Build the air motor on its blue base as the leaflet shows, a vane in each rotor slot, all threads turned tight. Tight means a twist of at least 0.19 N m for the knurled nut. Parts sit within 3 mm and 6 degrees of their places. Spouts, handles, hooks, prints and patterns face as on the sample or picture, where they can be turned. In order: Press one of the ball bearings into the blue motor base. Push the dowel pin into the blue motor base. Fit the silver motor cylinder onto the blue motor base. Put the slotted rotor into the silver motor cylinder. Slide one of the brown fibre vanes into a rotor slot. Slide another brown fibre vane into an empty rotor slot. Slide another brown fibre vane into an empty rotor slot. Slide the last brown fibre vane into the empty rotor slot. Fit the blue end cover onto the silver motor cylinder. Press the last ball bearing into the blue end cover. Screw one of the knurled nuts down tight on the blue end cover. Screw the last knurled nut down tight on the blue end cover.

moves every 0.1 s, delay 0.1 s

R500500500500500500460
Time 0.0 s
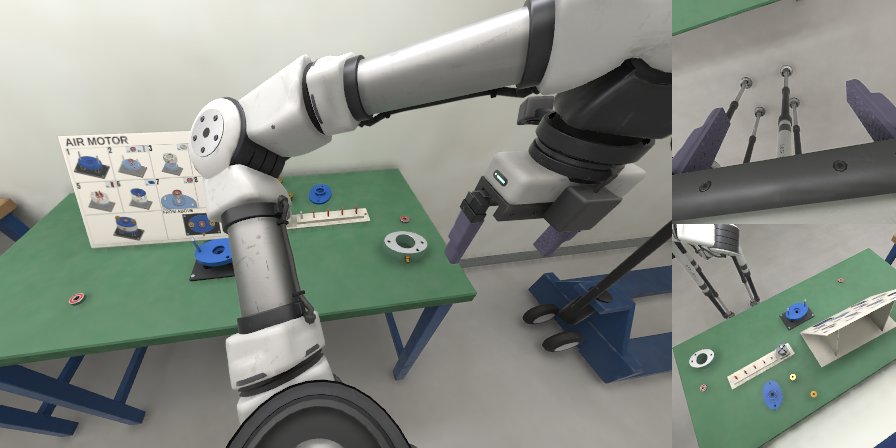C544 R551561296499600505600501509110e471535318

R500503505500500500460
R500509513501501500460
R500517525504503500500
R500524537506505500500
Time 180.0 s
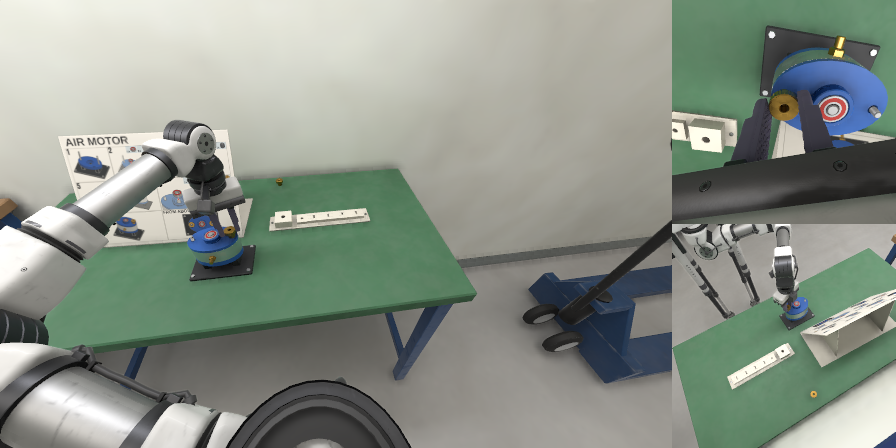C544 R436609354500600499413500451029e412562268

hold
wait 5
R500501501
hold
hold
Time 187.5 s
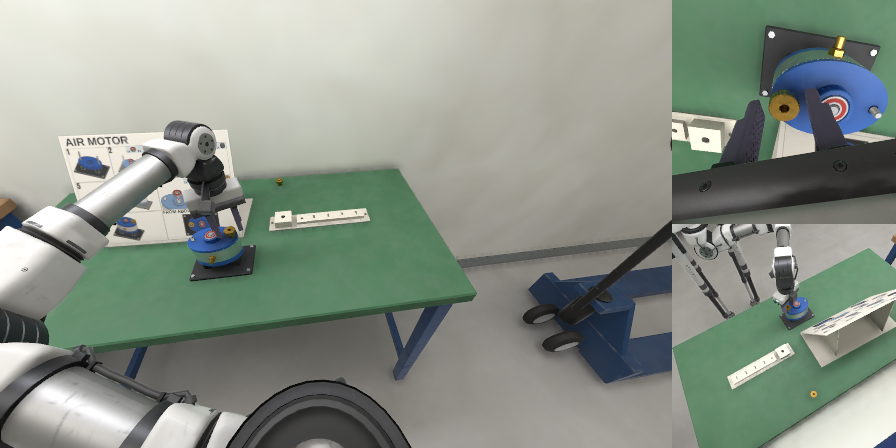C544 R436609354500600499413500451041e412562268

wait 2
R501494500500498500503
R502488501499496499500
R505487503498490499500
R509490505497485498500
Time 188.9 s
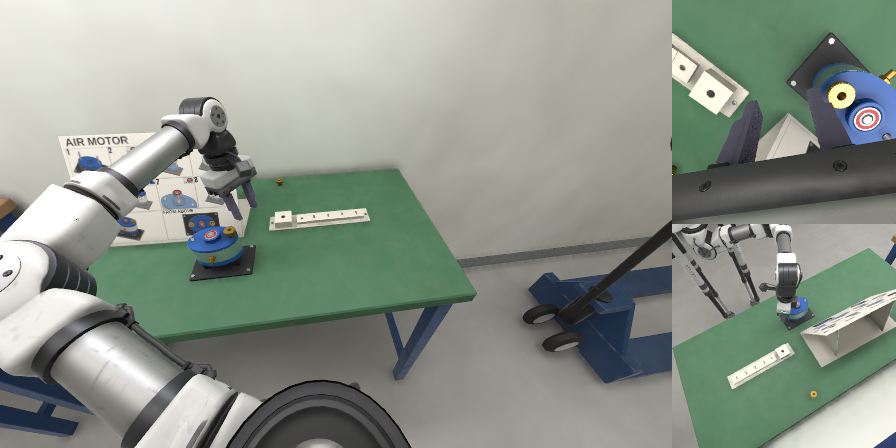C544 R446603367513599493458499409044e419558284

R507505523499481496500
R507505524499482496500
R508504524500482496500
R508504523500482496500
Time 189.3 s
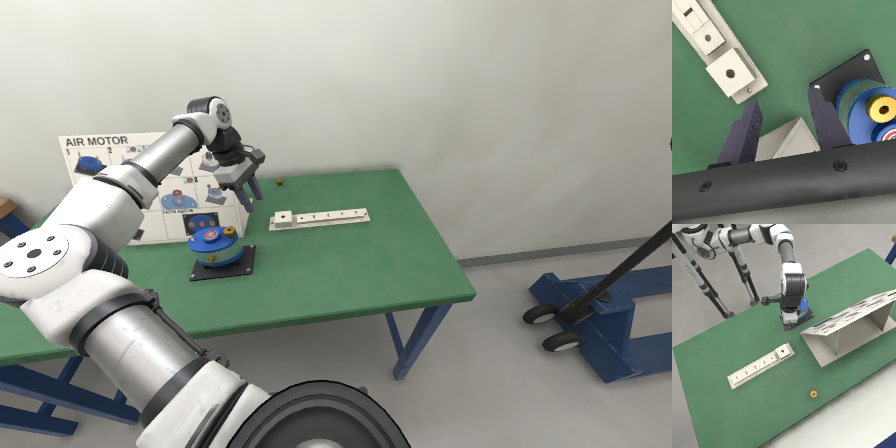C544 R449605377521598496484499401044e423560291

R508504523500481496500
R508503523500481495500
R509503523501481495500
R509503522501482496500
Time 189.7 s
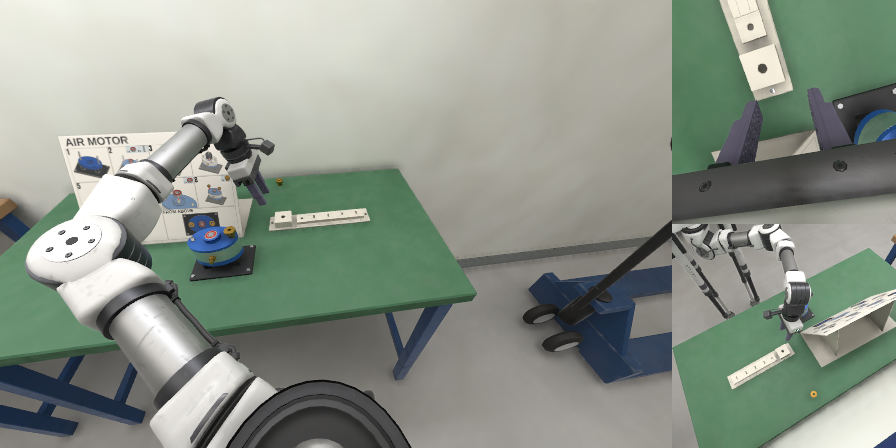C544 R453607387527596502512499401044e426562297

R508503523501482496500
R507503523502481496500
R506504523502481496500
R505505523502481496500
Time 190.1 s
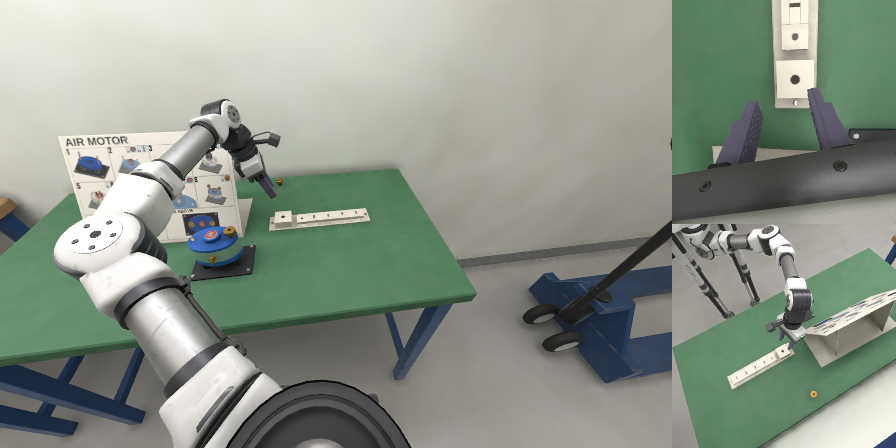C544 R456608397531594512538499408044e429564300

R504506524502482496500
R502506525503482497500
R501507525503481497500
R500507525503481497500
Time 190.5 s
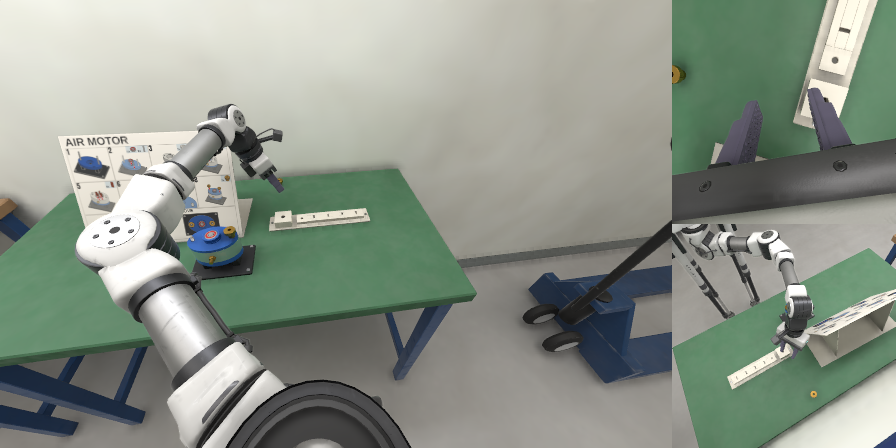C544 R458611407531592523562499421044e431566304

R499508525504482496500
R498508526504482497500
R498509526504481497500
R498508526505481498500
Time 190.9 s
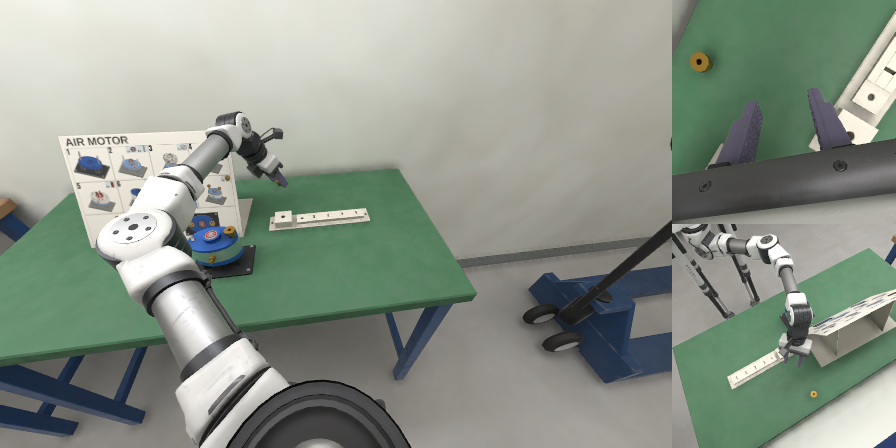C544 R457615418527589536581499441044e434568307

R497508526505482498500
R497508526505482498500
R496508525505481498500
R496508524505481499500
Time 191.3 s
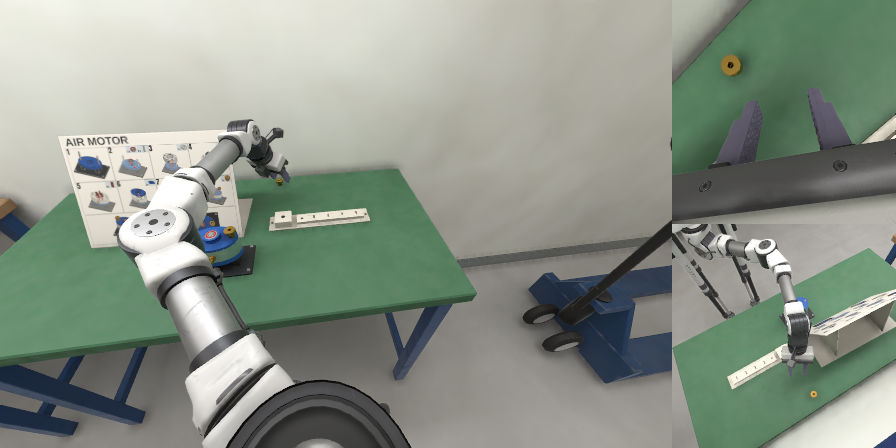C544 R456618429519586548594499465044e437569311

R495508524505482499500
R494509524505482499500
R492510523505481500500
R491510521505481500500
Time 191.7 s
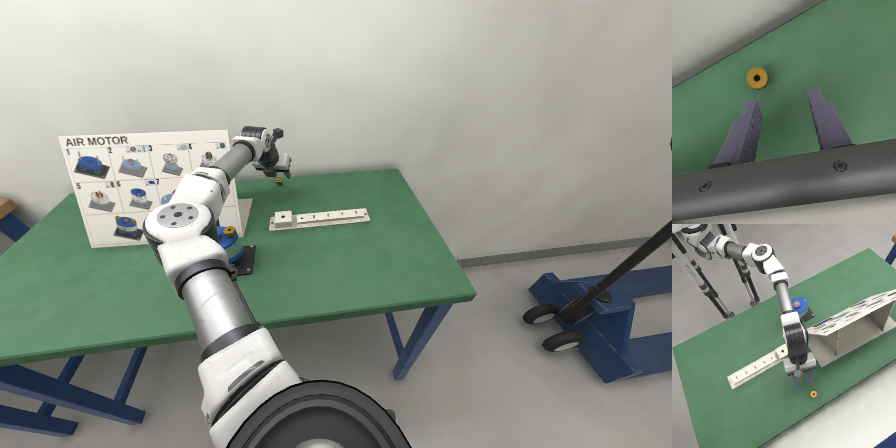C544 R454622438507583556599499488044e441570314

R491510519505482500500
R491510516504484501500
R493508511503487501500
R495505507503489501500
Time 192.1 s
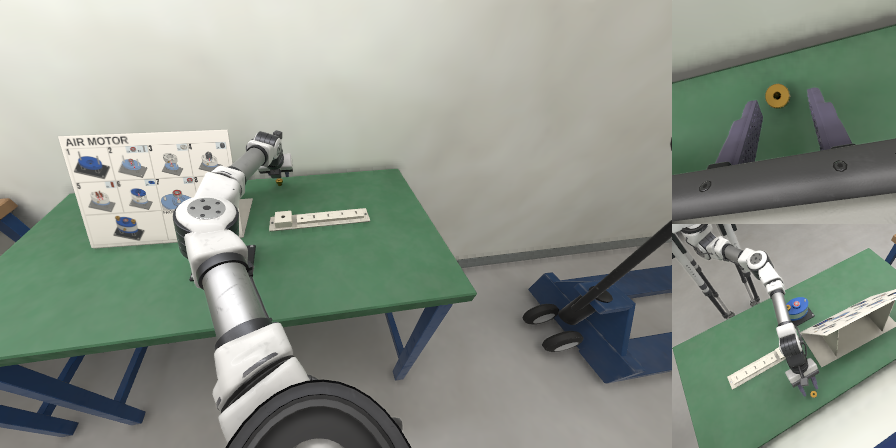C544 R450627446491579561599500515044e449572320

R496503504502493501500
R498502503501496500500
R499502502501498500500
hold
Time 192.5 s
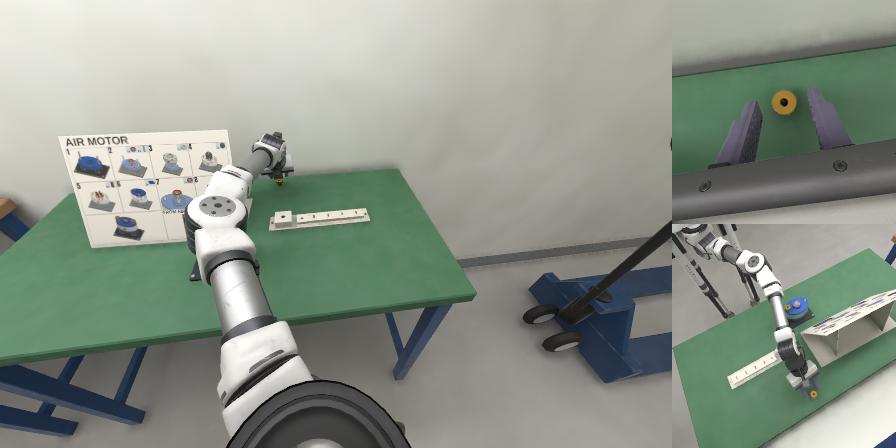C544 R449628447486577562597500523044e451572321

R500500500500499500500
hold
R500500500
hold
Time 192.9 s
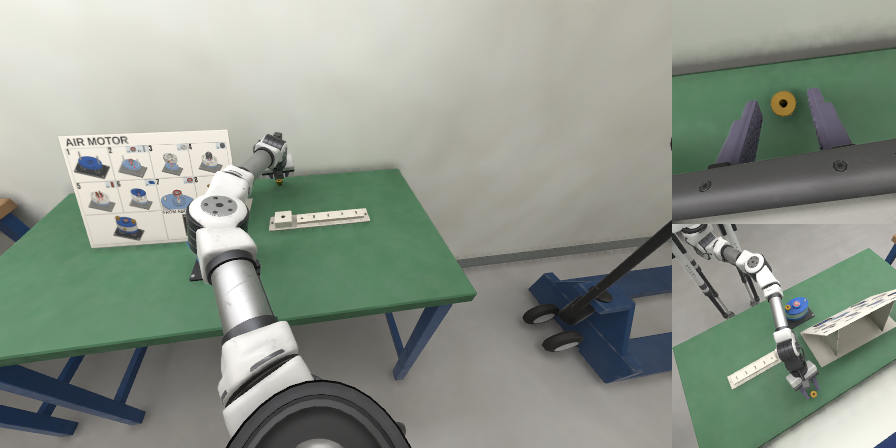C544 R449628447485577562597500523044e451572321

R499501500
R498507503
R497513505
R497514506
R498510504
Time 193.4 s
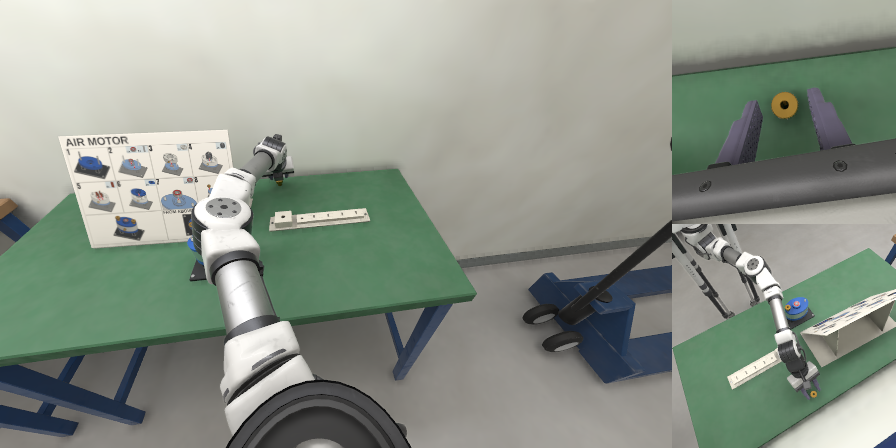C544 R448631449485578561597500524044e454575323

R499506503
R499503502
hold
hold
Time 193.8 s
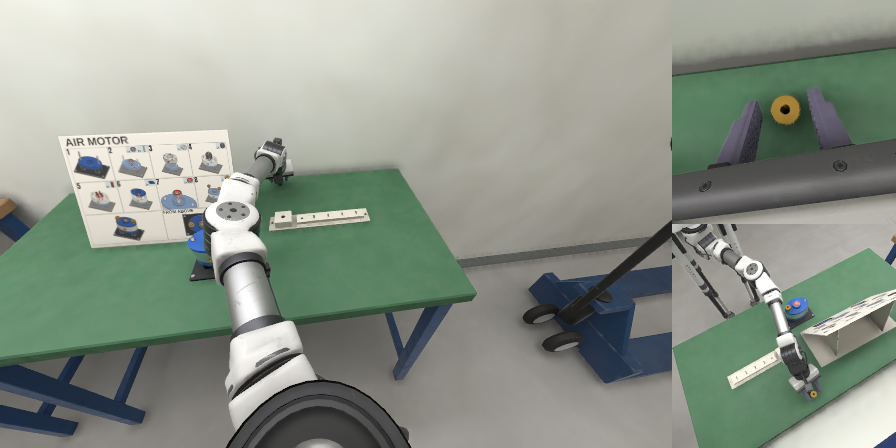C544 R448634450485577562597500523044e455577324

hold
R500500500500501501460
R500500500500500500460
R500500500500500500460
R500500500500500500461
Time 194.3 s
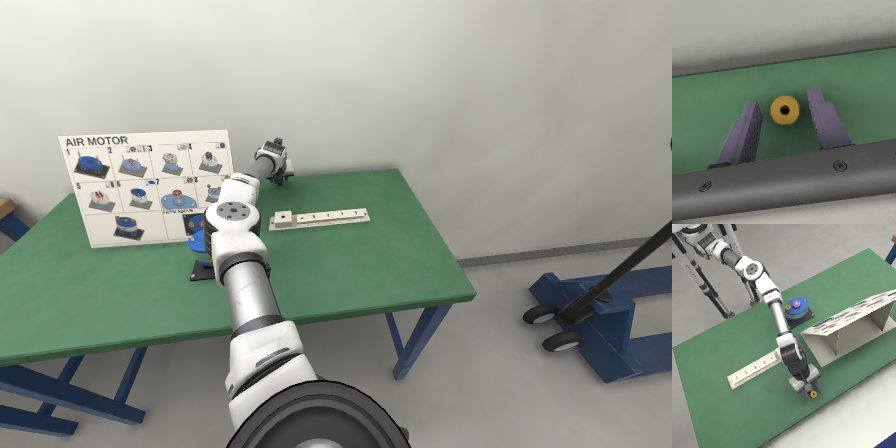C544 R448634450485577562597500523031e455577324

hold
hold
R500497497
R500490492500498500500
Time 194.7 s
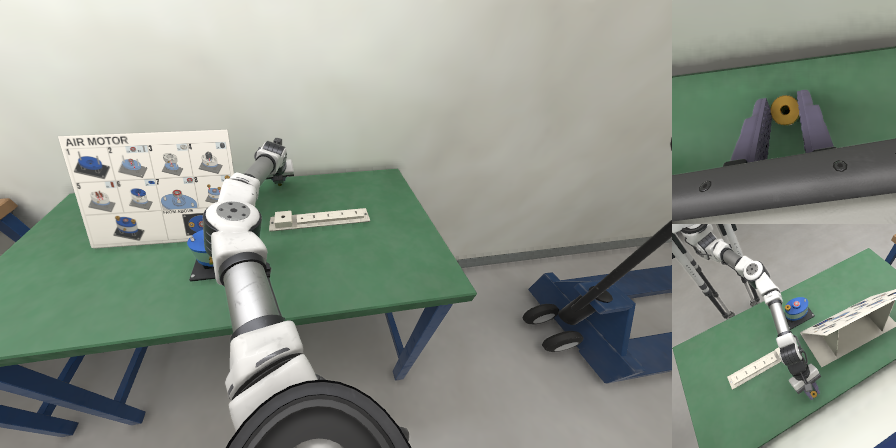C544 R448634450485577562597500523026e455577324

R500482481500496500500
R500477466500495500500e468461474
R499477454499494500500
R498479448499494499500
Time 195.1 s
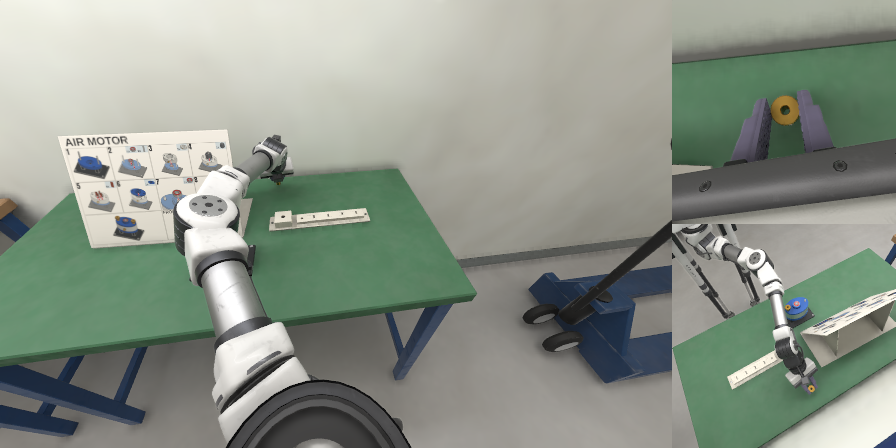C544 R448626439481577561596501529026e443562314

R498479448499494499500
R498479448499494500500e472476461
R498479448499495500500e468494460
R495480448499495500500e467504459
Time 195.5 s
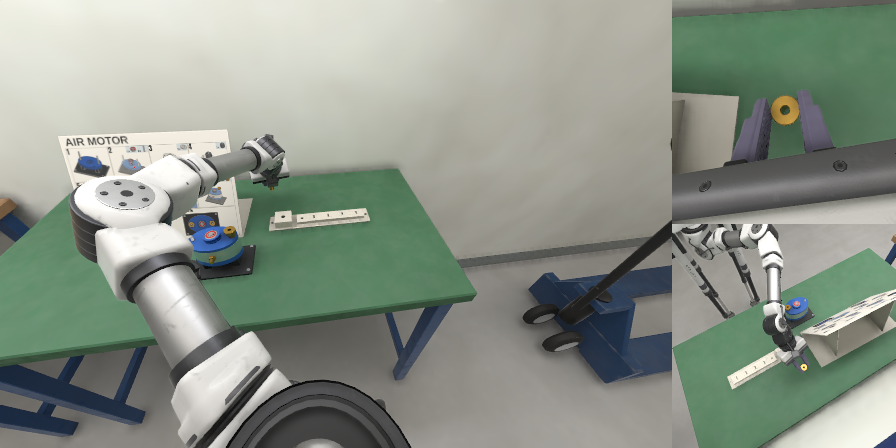C544 R447617417476577559593501537026e430552297

R491480449500495499500e472500458
R488480450500494499500e475501457
R484481450500494500500e479498456
R479484451500495500500e483495455
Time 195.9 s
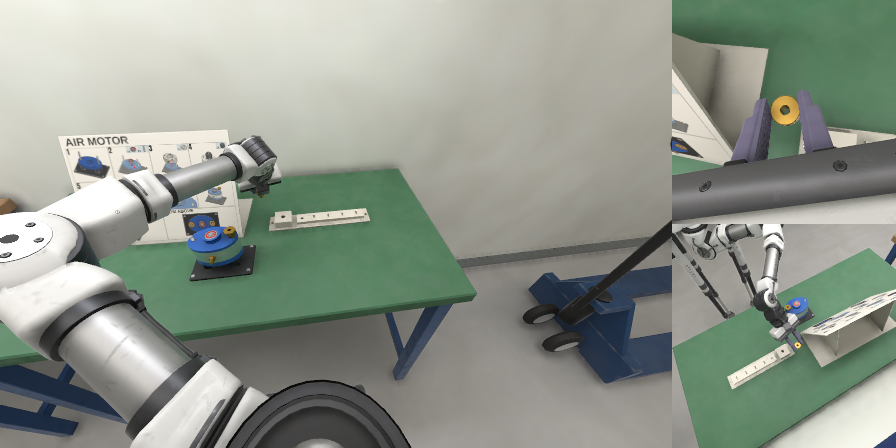C544 R443609396472577557590500544026e419552279

R474485453499495500500e482504454
R470485454499494500500e484507454
R468486455500494500500e489501452
R467487456500494500500
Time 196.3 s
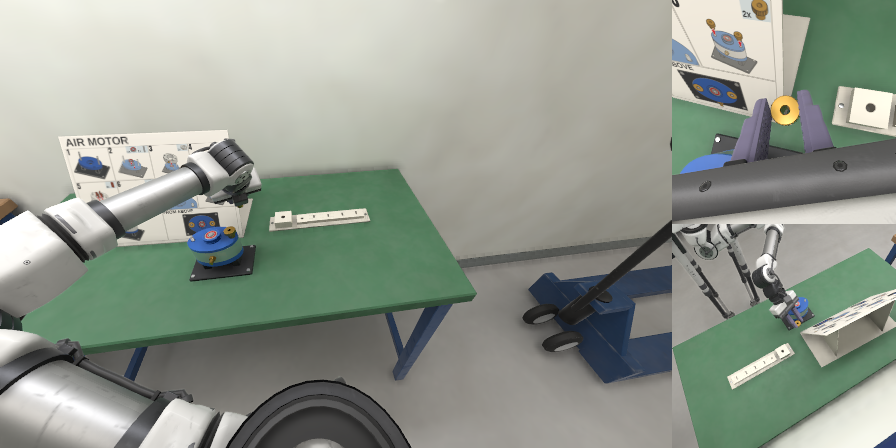C544 R431602376468577555586500551026e413553259

R468490457500495500500
R469496459500495500500
R473502465500495500500
R479507474499495500500
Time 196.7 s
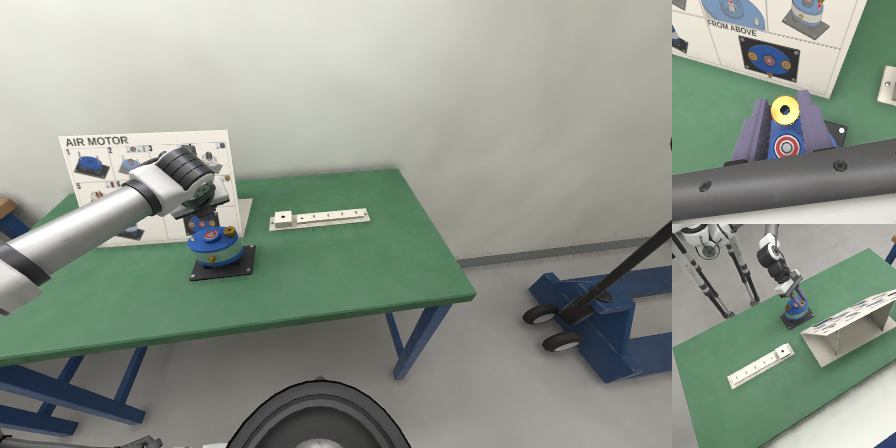C544 R418599359464577552582500557026e412552240

R485508483499496500500
R491507490500497500500
R495506495
R499504498500499500500
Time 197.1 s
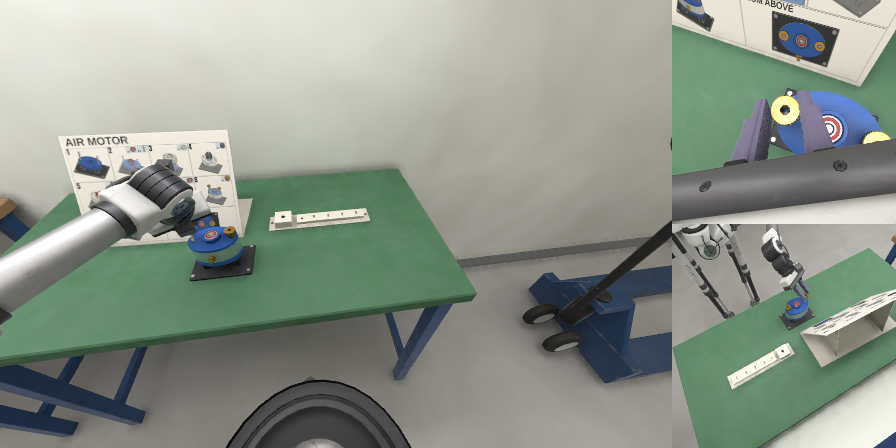C544 R413602352461577550579500561026e411554235

R500502500
hold
hold
hold
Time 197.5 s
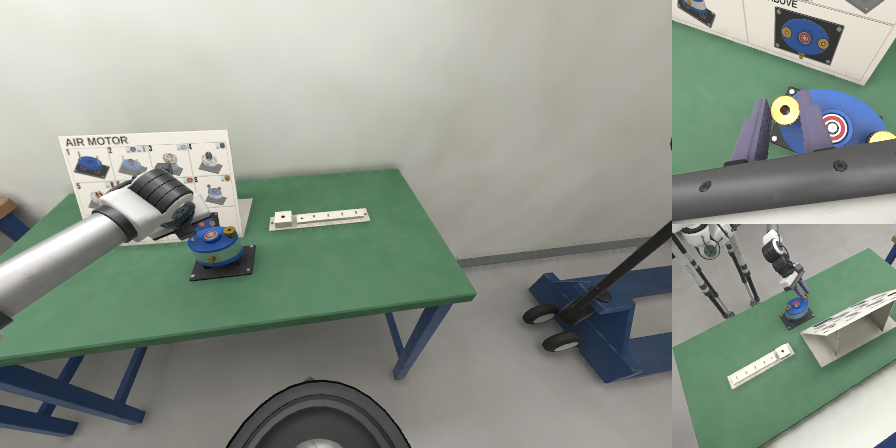C544 R412603352461577550579500562026e411554235

R500501500
R500503500
R500505500
R500505501
R500505501
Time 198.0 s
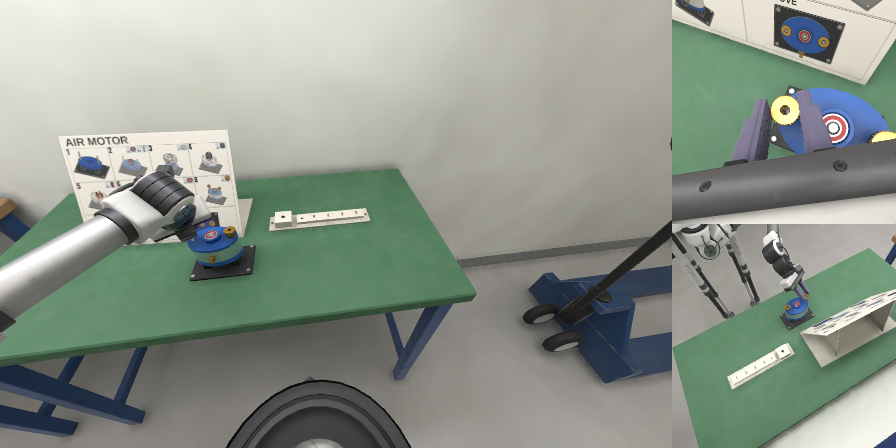C544 R412605352461577550579500562026e411555236

R500506500
R500506499
R500505500
R500500500500500500500
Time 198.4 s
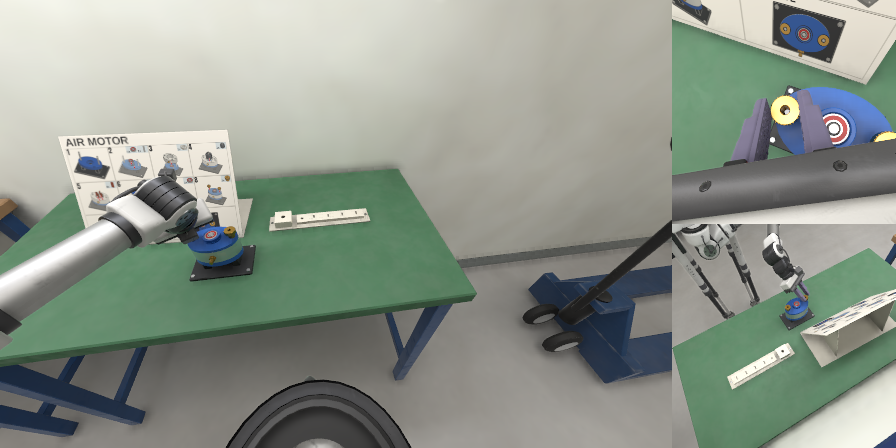C544 R412606352461577550579500562026e411556236

hold
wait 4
R500500500500500500510
hold
hold
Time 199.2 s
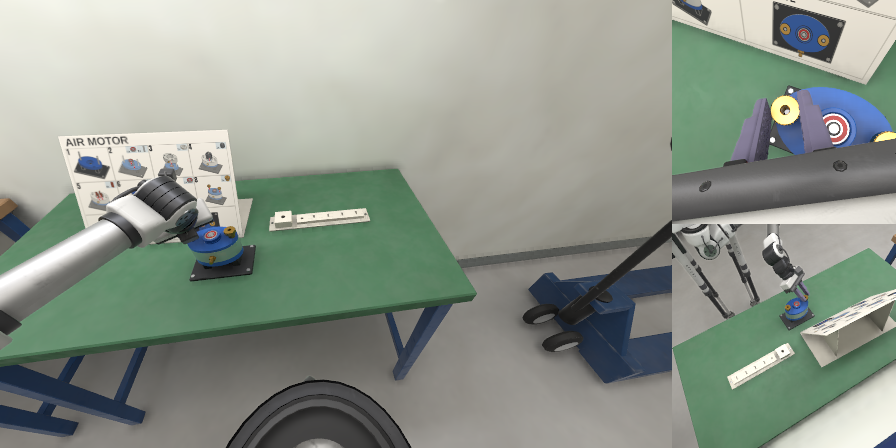C544 R412606352461577550579500562026e411556236

hold
hold
hold
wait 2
R500500499497500498500
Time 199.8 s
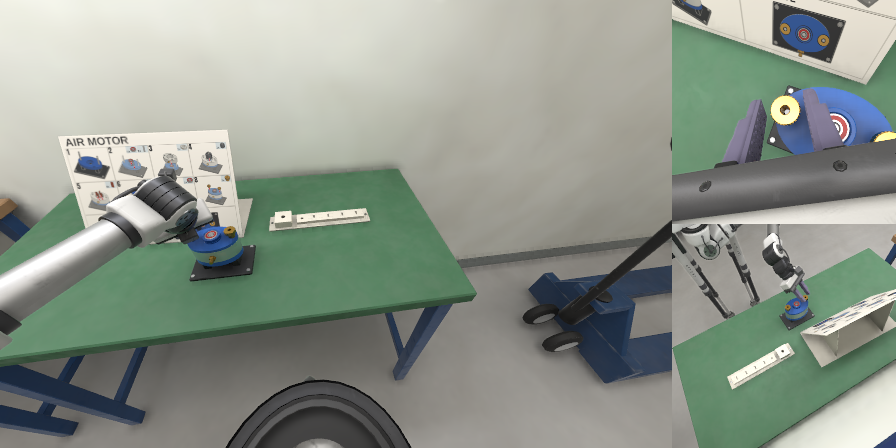C544 R412606352461577550579500562036e411556236

R500501499494500495500
R501501500490500492500
R501501499487500490500
R501501499486500488500
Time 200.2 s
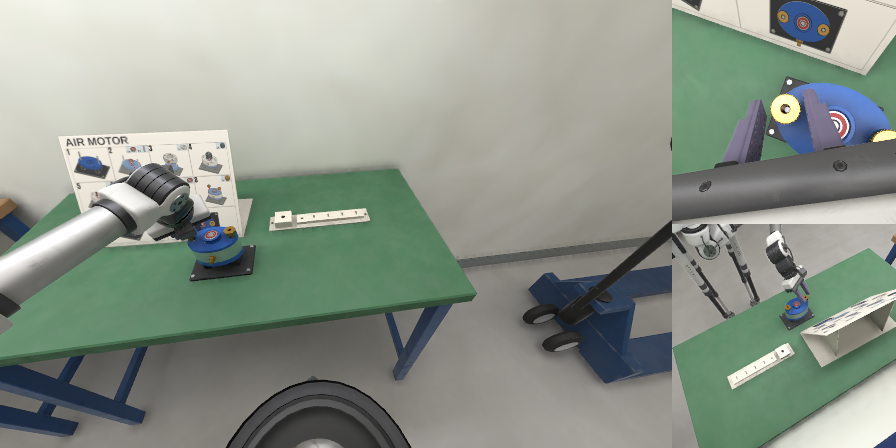C544 R412606352469587539579500562036e411554240

R501501499485500488500
R501501499485500488500
R501502499485500488500
R501502499486500489500
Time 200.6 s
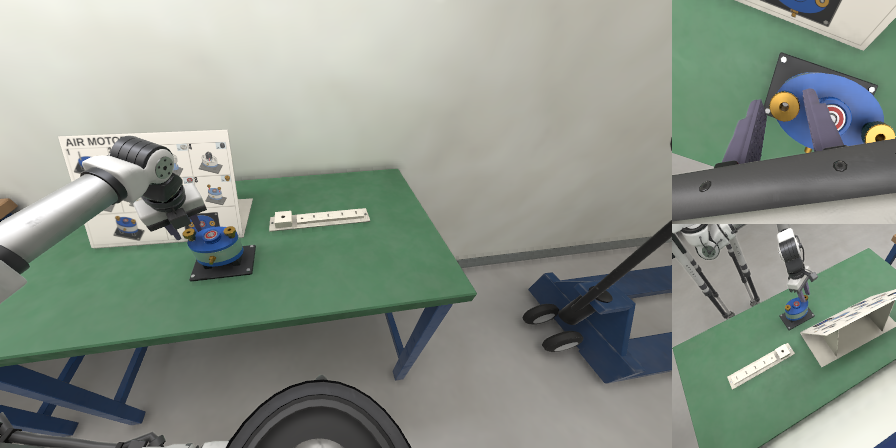C544 R413607351485597519579500562036e411553250

R501502499487500490500
R501501499489500492500
R501501499492500493500
R501501500495500495500
